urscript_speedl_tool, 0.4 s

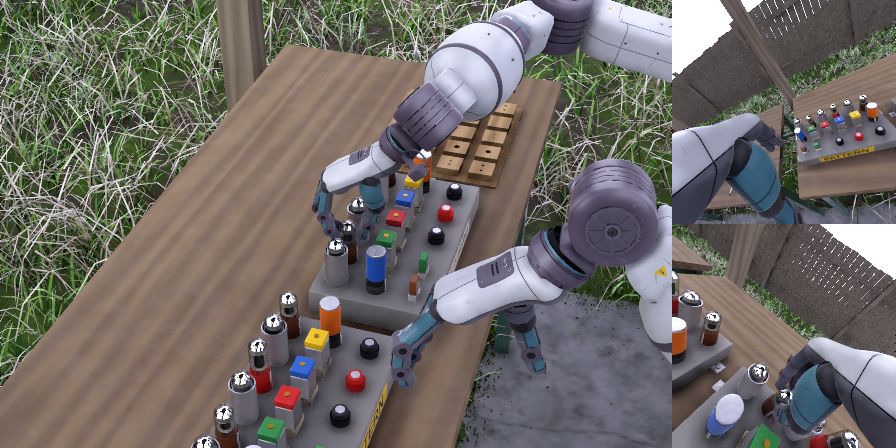R 2 968 1252, -3 100 1, -98 -3 18, 21, tips 21 38 153, 34 79 154, 9 80 155. L 134 753 728, 0 100 0, 100 0 0, 119, tips 22 14 152, 30 -130 154, 6 -130 154. Base. Camera 1062, -1 61 79, 100 2 0

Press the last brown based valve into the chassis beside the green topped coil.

speedl(in_tool([-0.005, 0.000, -0.105, 0.00, 0.00, 0.00]), a=5) # right
rq_move(192) # right
set_thumb([0.000, -0.016, 0.001]) # right
set_index([-0.002, 0.015, 0.001]) # right
set_middle([-0.001, 0.016, 0.000]) # right
speedl(in_tool([0.000, 0.000, 0.000, 0.00, 0.00, 0.00]), a=5) # left
rq_move(0) # left
set_thumb([0.000, 0.000, 0.000]) # left
set_index([0.000, 0.000, 0.000]) # left
set_middle([0.000, 0.000, 0.000]) # left
set_base([0.000, 0.000, 0.000])
